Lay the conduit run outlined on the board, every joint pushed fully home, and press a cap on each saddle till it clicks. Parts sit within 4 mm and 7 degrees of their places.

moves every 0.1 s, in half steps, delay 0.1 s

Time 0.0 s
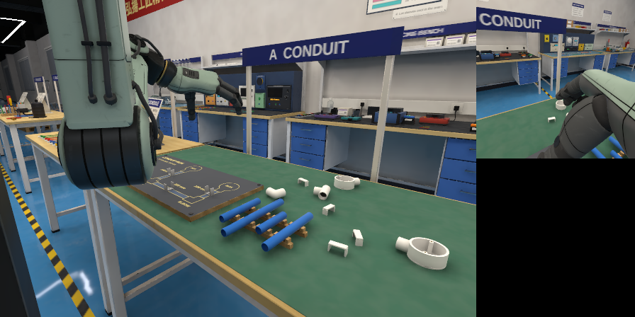C516 R480516444523578559597474497115t519487648i527625649m505626650r484626645e458517332

hold
Rm500498500
Ri497500500m500477498r500488501
Ri495500500m501448482r500451492
Ri493500499m502435455r502430465
Rm502453450r503440438
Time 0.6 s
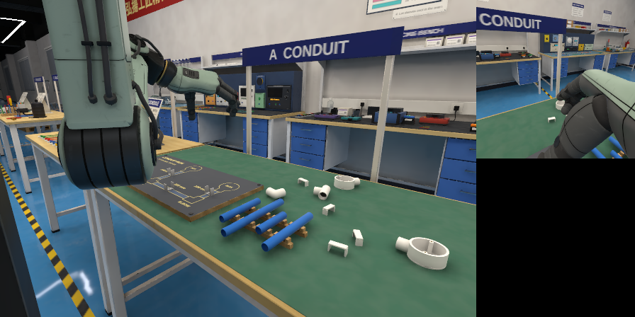C516 R480516444523577559597474496099t519487648i524624649m506586640r483592643e458517332

Rm502480464r504472445
hold
Rm500498492r500500491
Rm500500494r500500497
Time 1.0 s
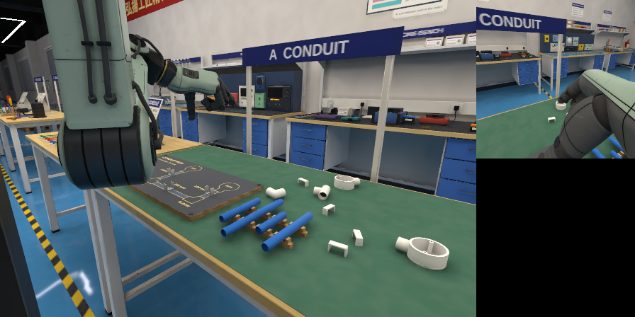C516 R480516444523577559597474496081t520487647i520621650m508553595r487549582e458517332

R500506500m500500496
R500520500e500518500
R500536500e500536500
R500542500e500544500
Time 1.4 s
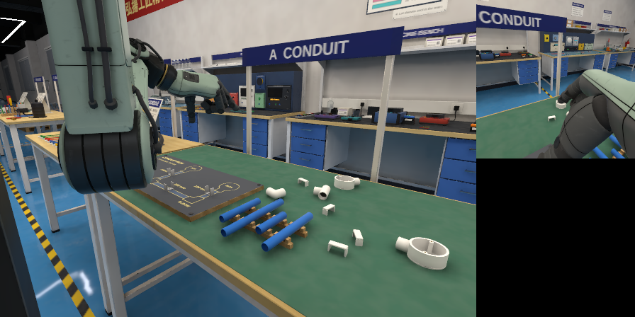C516 R480519444523578559597474496081t520487647i520621650m508553590r487549580e458519332

R500536500e499542503
R500524500e499530503
hold
hold
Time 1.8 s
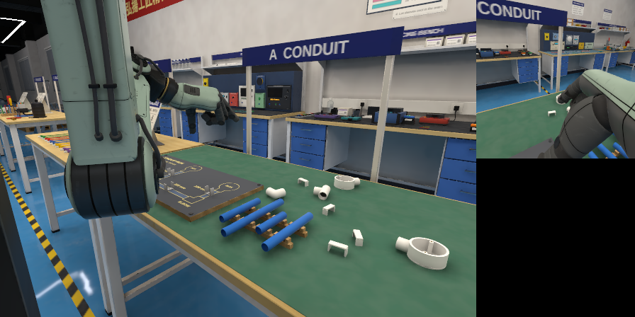C516 R480526444523577559597474496081t520487647i520621650m508553590r487548580e458527332

hold
hold
hold
R509504495497492499500t500502501i500498500
R520508492493484499500t500506501i500495500
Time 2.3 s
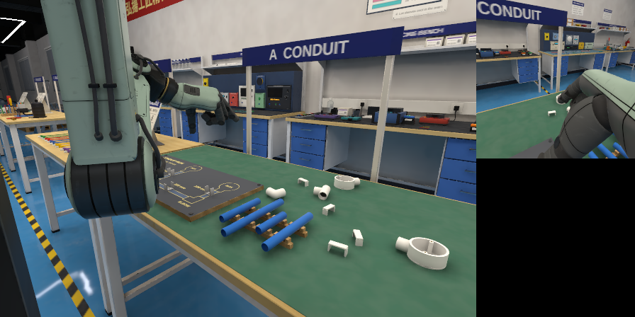C516 R480526444522578559597474497081t520487647i520621650m508553590r487548580e458527332

R536512486487474502500t500509501i500493500
R545516482485464501500t500511501i500495499
R547516478483460497500t500509500
R545516477485462497500t500506499i500495499
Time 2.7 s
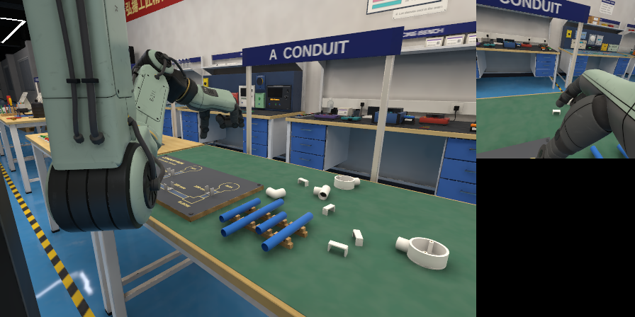C516 R487529441509584554594475522064t520498650i520610651m508553590r487548580e459527323

R541516479485462497500t500505498i500493499
R541516479486462494500t500507500i500490500
R541514479487464493500t500509500i500490500
R540516477487464493500t500510500i500489500
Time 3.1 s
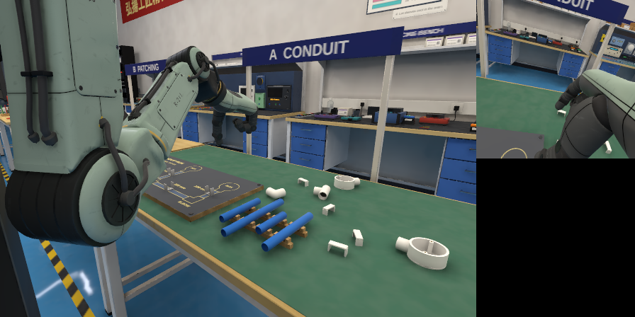C516 R496533436498589545583477551052t520506649i520601650m508553590r487548580e456526316

R540516477487464491500t500511500i500489500
R539518475486464489500t500511500i500489500
R538518474486462489500t500511500i500490500
R538518474485460488500t500510500i500495500
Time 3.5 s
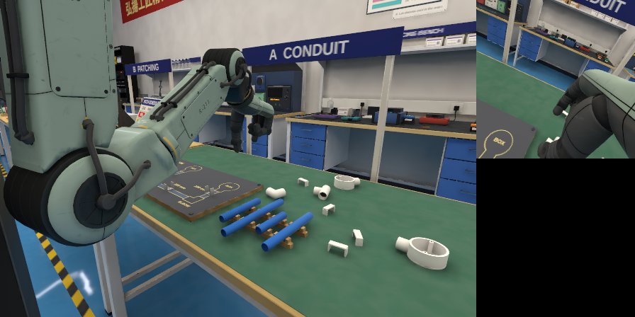C516 R505537430493594533563479574032t520519649i520587650m508553590r487548580e453527318

R539518471486458487500t500509500i500496500
R540520468487456484500t500504499i500492498m500500499r500500499
R541522466488454481500t500499500i500498500m500500499r499500500
R539524462488452481500t500501500m500500501
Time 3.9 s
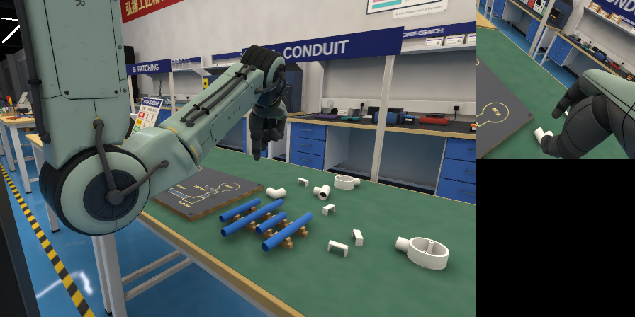C516 R515542422495598521528481594019t520528648i520579649m508552589r487548579e456527326

R540524459489452479500t500505500i500497500m500500501
R537524459491452478500t501519496i502483495m500500497r500500497
R534524456492450480500t500501500i500501500m500500499r501500500
R533524454494450479500i499507501m500500501
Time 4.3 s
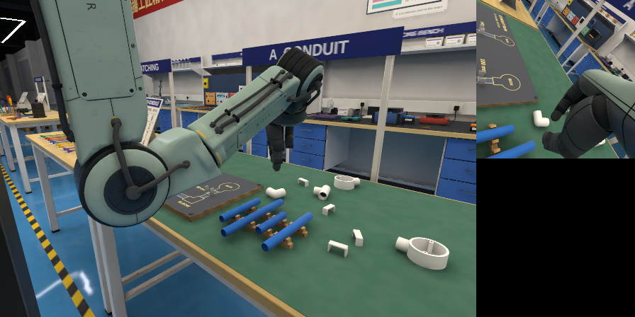C516 R522547413504599515494485599005t520538647i522571647m508552588r486549578e460527330

R533526454497452477500m500500502
R532526452499452476500r500500501
R528526450502452477500
R527526448504452478500
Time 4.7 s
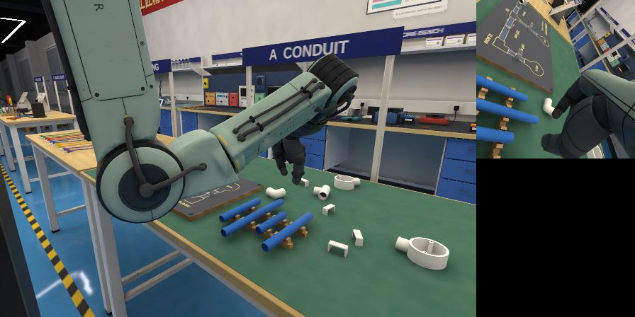C516 R530552403515597518456490589018t520530649i520582650m508552590r487548580e466527332

R525538451505456479500
R520552456504462482500
R515556468503472487500
R508550485501486493500
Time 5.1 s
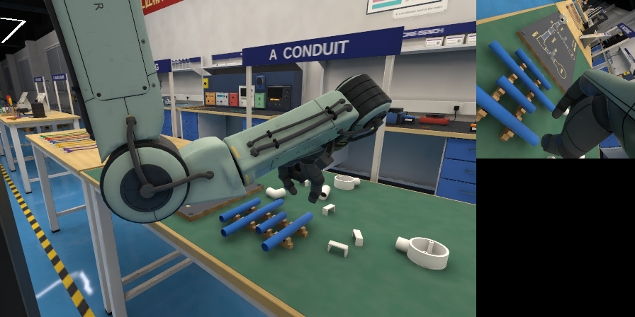C516 R535563393522593530428495569018t520530649i520582650m508552590r487548580e468527332

R502532495
R499512498
hold
hold
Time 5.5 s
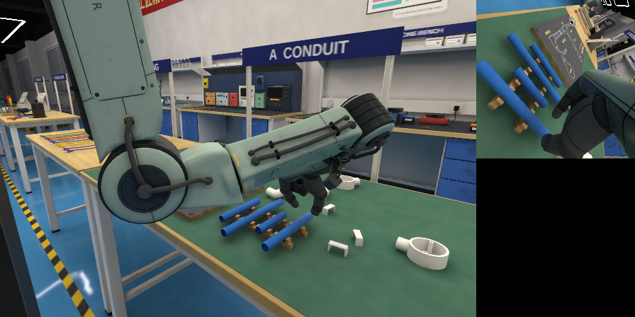C516 R536567392523593530427496568018t520530649i520582650m508552590r487548580e468527332

R499518503
R501536506
R500540504500498500500
R499532503
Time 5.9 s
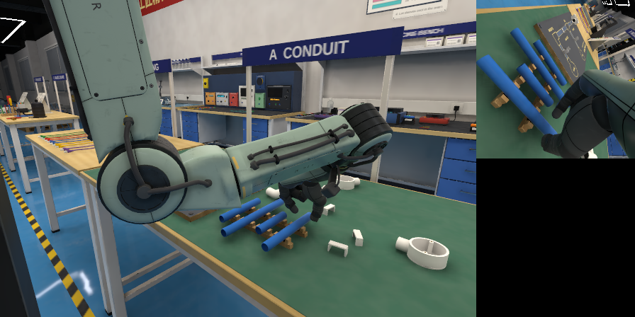C516 R536573393522593530426496568018t520530649i520582650m508552590r487548580e468527332

R500518500500500500500
hold
hold
hold
Rt500504500i500498500
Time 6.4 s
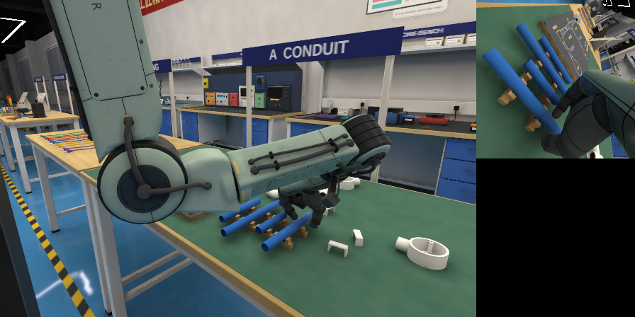C516 R536575393522593530426496568018t520530649i520582650m508552590r487548580e467527332

Rt500506500i500496500
hold
Rt500504500i500496500
Rt500504500i501496500
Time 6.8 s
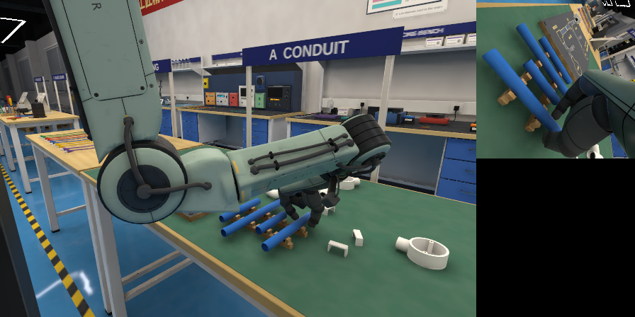C516 R536575393522593530426496568010t520536649i520578650m508552590r487548580e467527332

hold
Rt500504500i501496500
Rt500504500i500496500
Rt500502499i500498499
Rt501509497i501492497m500500497r500500498
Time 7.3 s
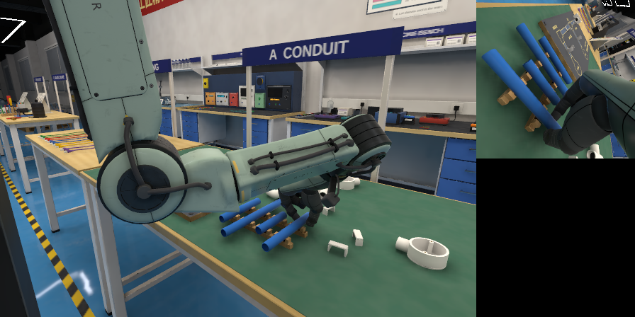C516 R536575393522593530426496568006t520539649i521575650m508552590r487548580e467527332

Rt501516495i502485495m500499496r500500496
Rt502518494i503483494
R500492500m500500496r500500496
R500474500m500500496r500500497
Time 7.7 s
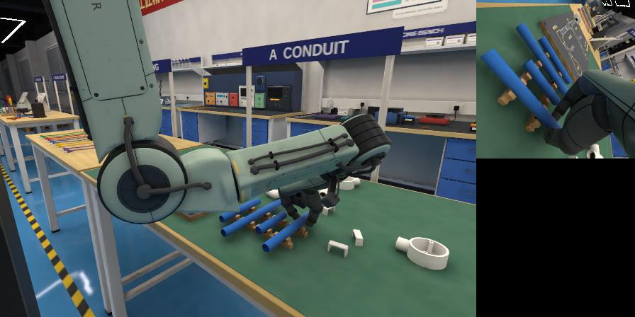C516 R536575393522593530426496568003t520540648i521573649m508552586r487548576e467527332

R499448503500502500500m500500496r500500497
R498424510500504500500m500500496r500501497
R488424533500510500500
R476442566500524500500m500500496r500501497
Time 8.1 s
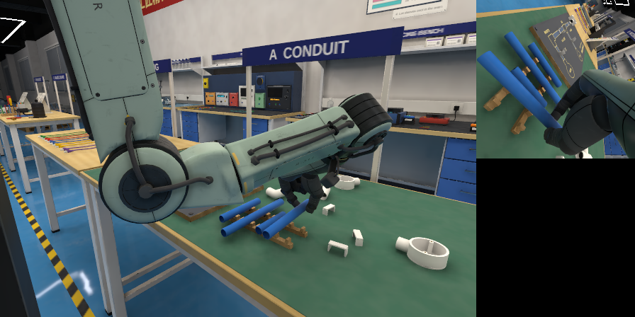C516 R535565394523593530427496569003t520541648i522573649m508552581r487549573e468527332

R462466589500532500500
R453486593501534502500m500501497r500501497
R450496591503532501500
R448500583502532499500
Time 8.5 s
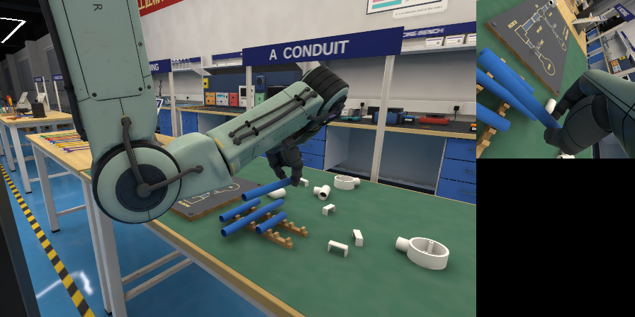C516 R528556411528593523444497583003t520541648i522573649m508552577r487550569e463527332

R445500577502530499500m500501499r499501499
R443500574504528498500
R441500573504528500500
R439500569504528500500
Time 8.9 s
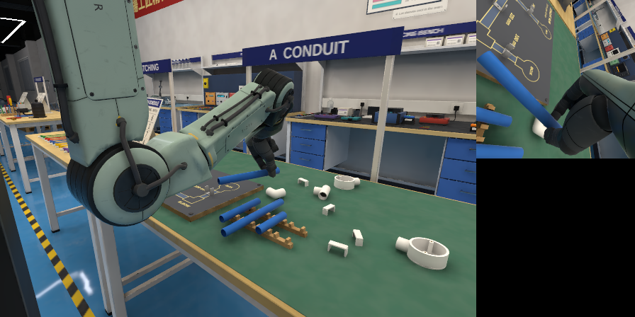C516 R517556428534593515465498594004t520541648i522573649m508554576r486551568e460527330

R437500566502526499500
R434500563502526499500
R430500561502526499500
R426500558503526501500
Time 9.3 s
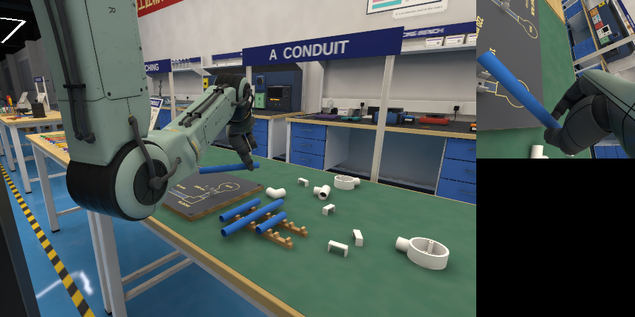C516 R503556442536593508485497599004t520541648i522573649m508554576r486551568e460527332

R422500558503526501500
R416500554502528499500
R408500554500530500500
R401500553501530502500
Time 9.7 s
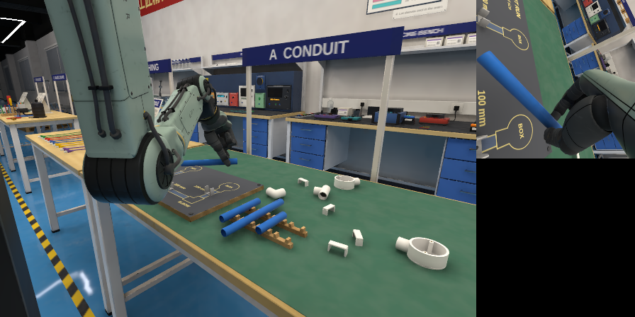C516 R483556456538593500510496599004t520541648i522573649m508554576r486551568e459526345

R394498552501530502500
R390498548500532500500
R387498542500532500500
R385500534501532502500
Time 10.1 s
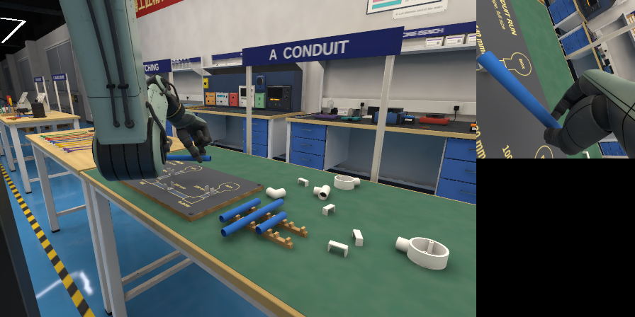C516 R463556465537593492531496595004t520541648i522573649m508554576r486551568e453523358

R384498528501530502500
R386498523500530500500
R390502518501528502500
R398508512501524502500
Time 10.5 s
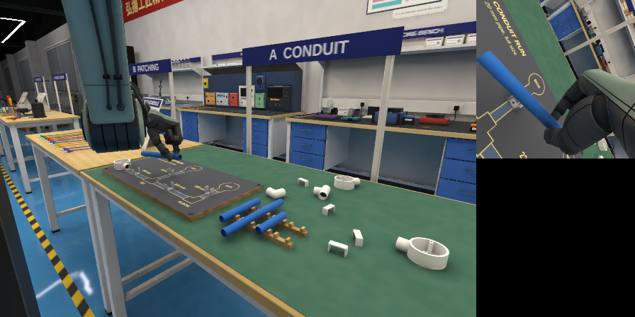C516 R437556471534593484553496585004t520541648i522573649m508554576r486551568e439514374

R415524505499520503500
R432538503499518503500
R458542501
R482538500501504502500
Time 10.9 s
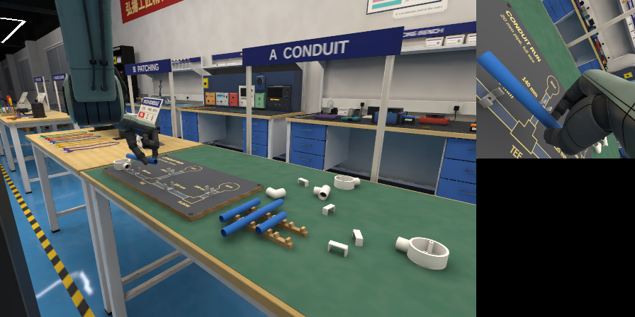C516 R417561473531593478566496575004t520541648i522573649m508554576r486551568e426503385

R496526500
R500508500
hold
hold
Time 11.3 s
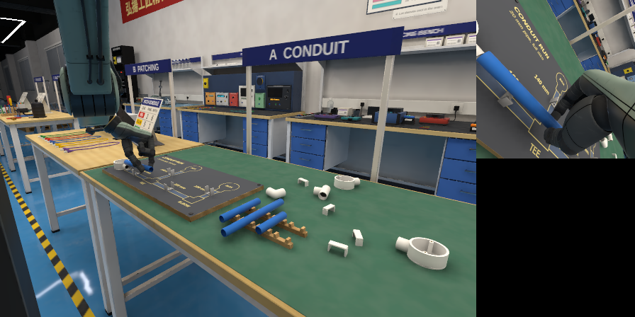C516 R415567473530593478568496574004t520541648i522573649m508554576r486551568e424501387

R502512499501506502500t504517495
R502524499504510503500
R502528499504508503500
R498526501
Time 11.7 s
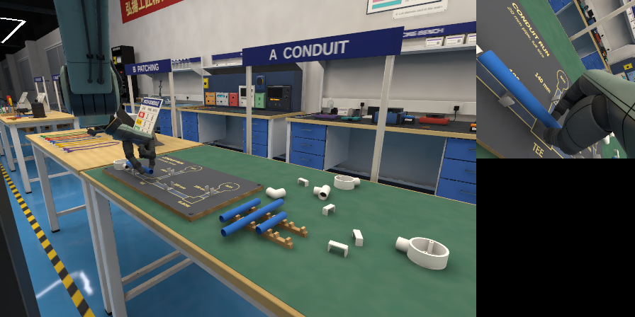C516 R415570473528593478571496571004t521541648i522573649m508554576r486551568e423500388

R495520503
R490512507
R487504514
R485500514
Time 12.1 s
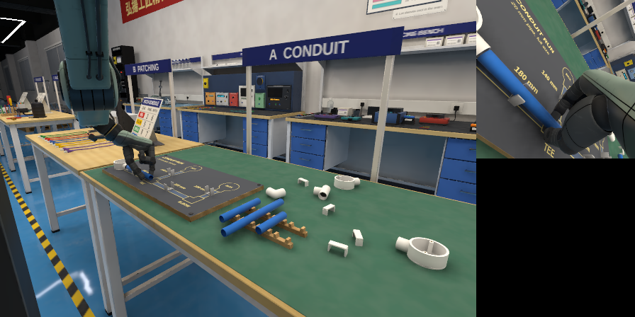C516 R414574473527594478571496570004t521540648i522573649m508554576r486551568e422498391

R485500514
R487500514
hold
hold
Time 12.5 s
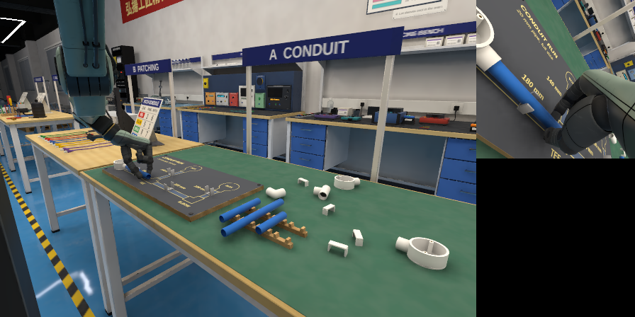C516 R411574477527594478571496570004t520540648i522573649m508554576r486551568e418490396

hold
R498500501t502513496i501488496
R498502501t501504499i500496499
Rt500499500i500501500
